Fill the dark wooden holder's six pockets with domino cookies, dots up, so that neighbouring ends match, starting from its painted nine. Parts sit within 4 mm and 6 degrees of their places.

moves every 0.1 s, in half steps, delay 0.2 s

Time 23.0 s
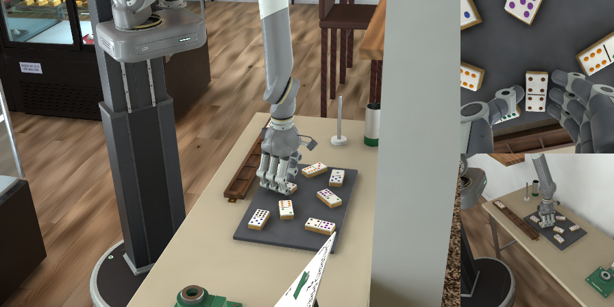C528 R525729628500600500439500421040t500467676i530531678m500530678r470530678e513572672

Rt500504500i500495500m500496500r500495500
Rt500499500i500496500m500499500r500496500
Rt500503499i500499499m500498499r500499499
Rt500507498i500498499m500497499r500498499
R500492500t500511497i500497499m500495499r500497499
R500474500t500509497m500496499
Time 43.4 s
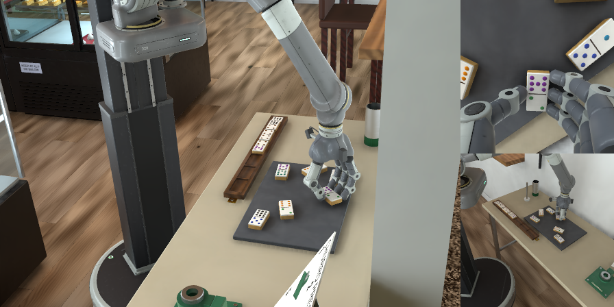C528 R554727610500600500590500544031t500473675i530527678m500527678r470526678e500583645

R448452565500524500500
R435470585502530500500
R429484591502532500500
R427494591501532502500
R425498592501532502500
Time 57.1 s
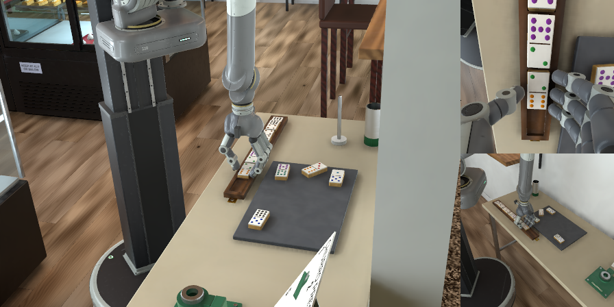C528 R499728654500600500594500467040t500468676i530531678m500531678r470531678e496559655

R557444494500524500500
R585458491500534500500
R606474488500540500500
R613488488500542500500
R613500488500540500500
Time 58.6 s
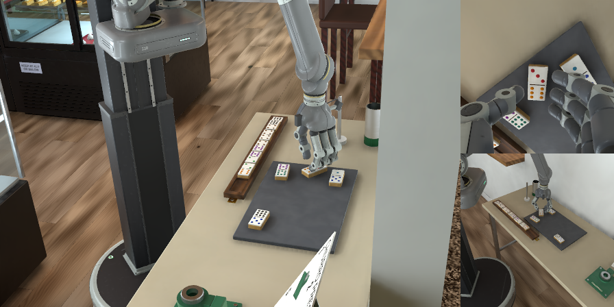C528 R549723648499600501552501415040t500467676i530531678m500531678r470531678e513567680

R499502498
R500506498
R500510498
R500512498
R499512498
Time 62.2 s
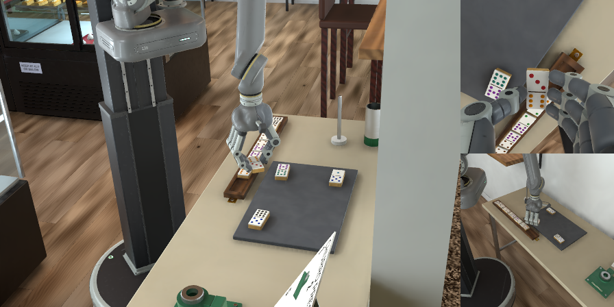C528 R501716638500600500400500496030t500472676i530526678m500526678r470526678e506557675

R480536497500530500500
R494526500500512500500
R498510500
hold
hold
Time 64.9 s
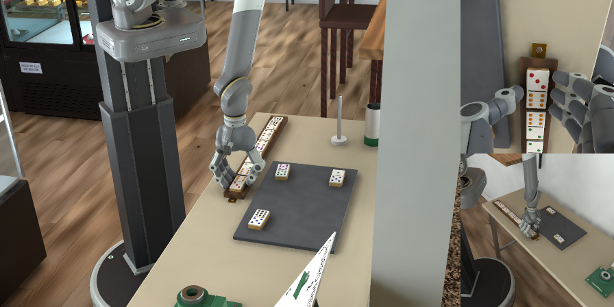C528 R493729637500600500406500533044t500466676i530533678m500533678r470533678e509568669

R500494500t500493499i500504500m500504500r500504500
R500476500t500488499i500510500m500510500r500510500
R503454497500498498500t500489500
R511428488e477440525
R520414476500496500500
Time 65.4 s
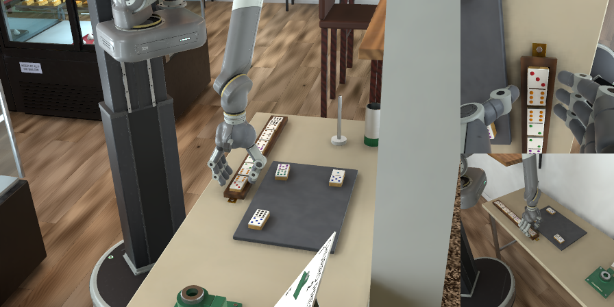C528 R494724636500600500405500533064t500456676i530543678m500543678r470543678e507563670

R531412469500494502500
R534422465
R528440470502496500500
R520462478
R509482488
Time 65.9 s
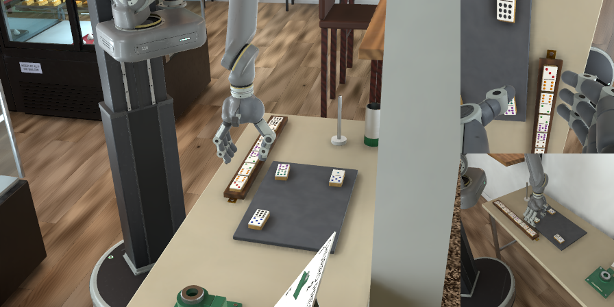C528 R500704630500600500404501529069t500453676i530545678m500546678r470545678e503551680

hold
hold
hold
hold
hold
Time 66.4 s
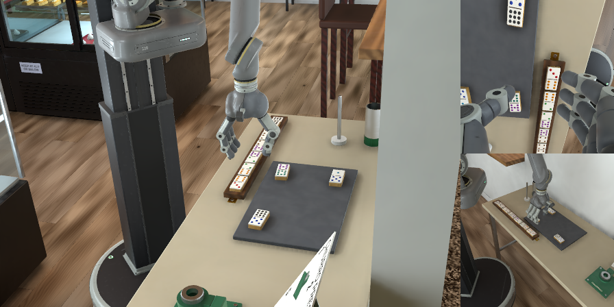C528 R502700627500600500404500528069t500453676i530545678m500546678r470545678e503549682

hold
hold
hold
hold
hold
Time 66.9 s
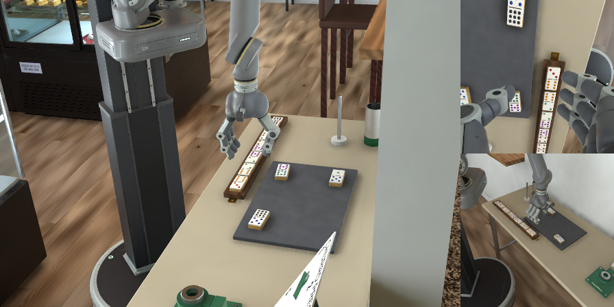C528 R502700627500600500404500528069t500453676i530545678m500546678r470545678e503549682

done
